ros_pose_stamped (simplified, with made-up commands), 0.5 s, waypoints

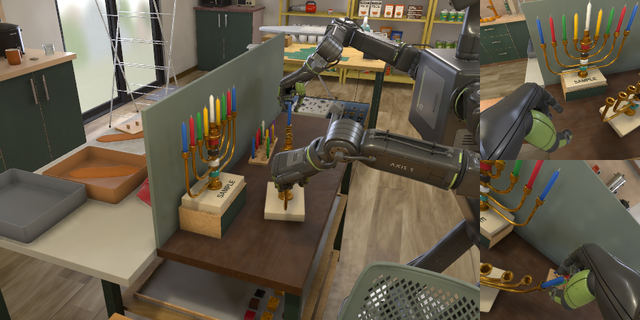R 488 -121 1095, 1 -4 -100, 96 -26 1, 13, tips 15 28 124, 15 67 125, 6 44 66, -10 41 60, -22 41 54. L 504 328 1071, -9 -50 -86, -99 17 0, 20, tips 15 -23 124, 15 -71 126, 7 -43 74, -10 -40 66, -22 -39 60. Base. Camera 570 1166 1542, 6 -89 -45, -100 -6 0
right_pose: {position: {x: 0.4879, y: -0.1211, z: 1.0947}, orientation: {x: 0.794, y: 0.607, z: -0.008, w: 0.016}}
right_gripper: {position: 0.0130}
right_thumb: {thumb_x: 0.0154, thumb_y: 0.0276, thumb_z: 0.1241}
right_index: {index_x: 0.0149, index_y: 0.0670, index_z: 0.1249}
right_middle: {middle_x: 0.0065, middle_y: 0.0440, middle_z: 0.0663}
right_ring: {ring_x: -0.0101, ring_y: 0.0410, ring_z: 0.0601}
right_little: {little_x: -0.0221, little_y: 0.0407, little_z: 0.0535}
left_pose: {position: {x: 0.5044, y: 0.3277, z: 1.0711}, orientation: {x: 0.622, y: -0.738, z: 0.168, w: 0.201}}
left_gripper: {position: 0.0196}
left_thumb: {thumb_x: 0.0148, thumb_y: -0.0226, thumb_z: 0.1242}
left_index: {index_x: 0.0150, index_y: -0.0709, index_z: 0.1257}
left_middle: {middle_x: 0.0067, middle_y: -0.0435, middle_z: 0.0738}
left_ring: {ring_x: -0.0097, ring_y: -0.0402, ring_z: 0.0657}
left_little: {little_x: -0.0216, little_y: -0.0389, little_z: 0.0597}
base: {forward: 0.0000, left: 0.0000, turn_left: 0.000}

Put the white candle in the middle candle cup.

right_pose: {position: {x: 0.4883, y: -0.1220, z: 1.1106}, orientation: {x: 0.795, y: 0.607, z: -0.008, w: 0.016}}
right_gripper: {position: 0.0136}
right_thumb: {thumb_x: 0.0155, thumb_y: 0.0265, thumb_z: 0.1241}
right_index: {index_x: 0.0150, index_y: 0.0667, index_z: 0.1252}
right_middle: {middle_x: 0.0065, middle_y: 0.0438, middle_z: 0.0723}
right_ring: {ring_x: -0.0101, ring_y: 0.0411, ring_z: 0.0639}
right_little: {little_x: -0.0215, little_y: 0.0399, little_z: 0.0583}
left_pose: {position: {x: 0.5043, y: 0.3273, z: 1.0712}, orientation: {x: 0.624, y: -0.736, z: 0.167, w: 0.200}}
left_gripper: {position: 0.0199}
left_thumb: {thumb_x: 0.0150, thumb_y: -0.0227, thumb_z: 0.1243}
left_index: {index_x: 0.0154, index_y: -0.0713, index_z: 0.1249}
left_middle: {middle_x: 0.0066, middle_y: -0.0439, middle_z: 0.0735}
left_ring: {ring_x: -0.0098, ring_y: -0.0392, ring_z: 0.0646}
left_little: {little_x: -0.0212, little_y: -0.0398, little_z: 0.0590}
